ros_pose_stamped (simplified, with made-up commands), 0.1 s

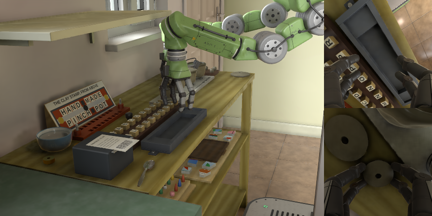R 637 -186 16, 0 0 -100, -77 63 0, 48, tips 19 -31 147, 18 33 147, -18 33 147, -18 -31 147. L 383 359 79, 0 0 -100, -82 57 0, 73, tips 19 45 146, 18 -44 146, -18 -44 146, -18 45 146. Base. Camera -61 1462 453, 39 -87 -31, -91 -40 -3
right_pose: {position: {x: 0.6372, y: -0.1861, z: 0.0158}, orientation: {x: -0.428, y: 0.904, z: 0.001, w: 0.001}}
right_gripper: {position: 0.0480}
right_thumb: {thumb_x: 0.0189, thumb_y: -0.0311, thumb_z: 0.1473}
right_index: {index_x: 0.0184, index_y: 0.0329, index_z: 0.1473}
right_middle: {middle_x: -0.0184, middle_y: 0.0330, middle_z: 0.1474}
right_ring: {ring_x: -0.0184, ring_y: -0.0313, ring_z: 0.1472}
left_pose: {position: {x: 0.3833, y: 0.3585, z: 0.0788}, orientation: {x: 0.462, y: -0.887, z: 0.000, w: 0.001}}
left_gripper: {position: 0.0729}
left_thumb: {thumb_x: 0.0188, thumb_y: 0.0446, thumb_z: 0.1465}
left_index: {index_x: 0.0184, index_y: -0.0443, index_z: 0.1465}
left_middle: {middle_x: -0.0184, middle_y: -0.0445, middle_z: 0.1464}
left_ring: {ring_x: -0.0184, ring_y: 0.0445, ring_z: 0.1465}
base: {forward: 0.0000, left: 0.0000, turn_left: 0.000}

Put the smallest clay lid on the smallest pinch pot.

right_pose: {position: {x: 0.6371, y: -0.1860, z: 0.0164}, orientation: {x: -0.428, y: 0.904, z: 0.001, w: 0.001}}
right_gripper: {position: 0.0324}
right_thumb: {thumb_x: 0.0189, thumb_y: -0.0247, thumb_z: 0.1453}
right_index: {index_x: 0.0184, index_y: 0.0225, index_z: 0.1447}
right_middle: {middle_x: -0.0184, middle_y: 0.0235, middle_z: 0.1448}
right_ring: {ring_x: -0.0184, ring_y: -0.0219, ring_z: 0.1446}
left_pose: {position: {x: 0.3834, y: 0.3583, z: 0.0788}, orientation: {x: 0.462, y: -0.887, z: 0.001, w: 0.001}}
left_gripper: {position: 0.0738}
left_thumb: {thumb_x: 0.0188, thumb_y: 0.0442, thumb_z: 0.1465}
left_index: {index_x: 0.0184, index_y: -0.0446, index_z: 0.1465}
left_ring: {ring_x: -0.0184, ring_y: 0.0448, ring_z: 0.1465}
base: {forward: 0.0000, left: -0.0001, turn_left: 0.000}
